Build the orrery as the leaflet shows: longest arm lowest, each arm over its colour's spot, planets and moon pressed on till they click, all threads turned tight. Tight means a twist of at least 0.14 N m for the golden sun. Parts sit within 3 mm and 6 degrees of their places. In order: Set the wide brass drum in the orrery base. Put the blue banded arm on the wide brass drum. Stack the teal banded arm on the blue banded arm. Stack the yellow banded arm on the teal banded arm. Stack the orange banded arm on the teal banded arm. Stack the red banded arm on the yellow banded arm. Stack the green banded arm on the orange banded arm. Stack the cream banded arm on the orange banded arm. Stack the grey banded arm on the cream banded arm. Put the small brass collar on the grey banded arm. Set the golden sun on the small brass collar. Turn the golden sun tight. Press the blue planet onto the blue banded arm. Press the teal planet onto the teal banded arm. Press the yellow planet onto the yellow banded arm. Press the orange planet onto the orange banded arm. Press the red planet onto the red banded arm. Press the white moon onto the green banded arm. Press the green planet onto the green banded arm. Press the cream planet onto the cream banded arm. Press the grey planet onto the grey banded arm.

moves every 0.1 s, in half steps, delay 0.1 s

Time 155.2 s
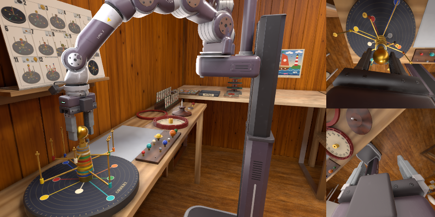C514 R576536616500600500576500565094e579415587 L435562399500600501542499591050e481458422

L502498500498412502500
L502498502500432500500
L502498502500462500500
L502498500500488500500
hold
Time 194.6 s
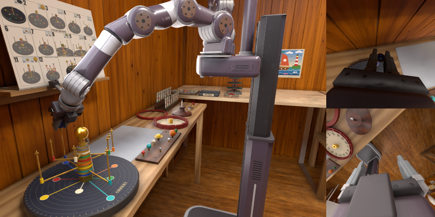C514 R576536616500600500576500565094e579415587 L402563430447572545565500576022e478474424

L512480489507500507500
L511480492506500507500
L509482494503500504500
L505486497
hold
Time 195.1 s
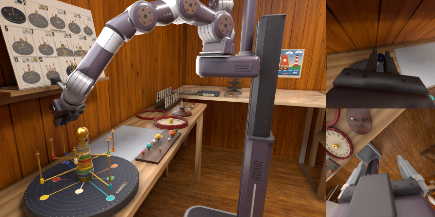C514 R576536616500600500576500565094e579415587 L404560428444567548565499576022e480471421

L502494500500500502500
hold
hold
L499504504498500498500
L497510507495500495512
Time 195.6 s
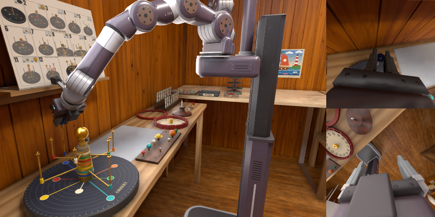C514 R576536616500600500576500565094e579415587 L404559428444567548565499576022e481471421

L499508504
L500502502
hold
L504496499
L504478499
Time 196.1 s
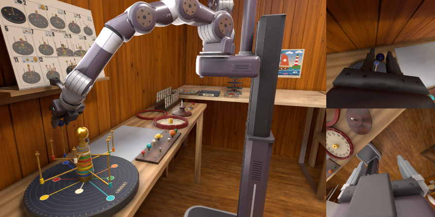C514 R576536616500600500576500565094e579415587 L403561429445569547565500576034e480472422

L506456501500502500500
L518436500498508498500
L533430502497514496500
L553446501494522493500
L567470501492528491500
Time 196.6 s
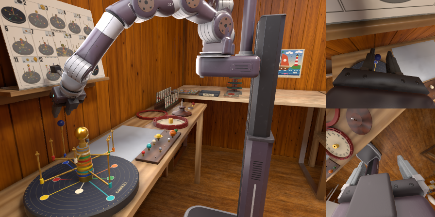C514 R576536616500600500576500566094e579415587 L407549428448570549569500573034e482460422

L577492499490532492500
L581508498490536492500
L584516499490538492500
L584520499488536492500
L581526506488536492500
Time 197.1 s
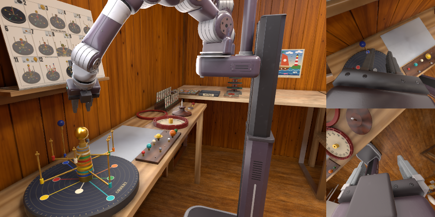C514 R576536616500600500576500565094e579415587 L427547428468578554587501550034e486451420

L578528511486536493500
L575532516487536495500
L571536520487538496500
L569540527487538496500
L563542530487536496500
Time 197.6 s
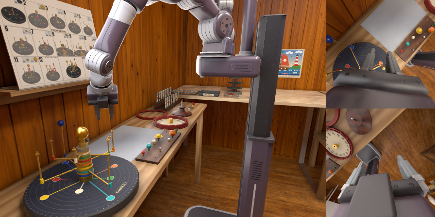C514 R576536616500600500576500565094e579415587 L447556431490585551598501518034e487450421

L560544533485534499500
L559546537485534499500
L555548542486536501500
L553548542486536501500
L552550547486534503500
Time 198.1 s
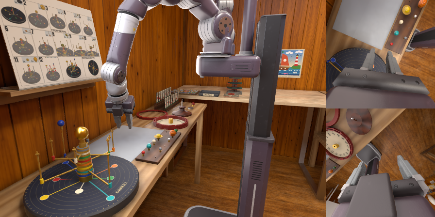C514 R576536616500600500576500565094e579415587 L463569441506591540599500485034e485452428

L549552549489534504500
L547554552489534504500
L545556552487534505500
L544556554487534507500
L540554555489532506500
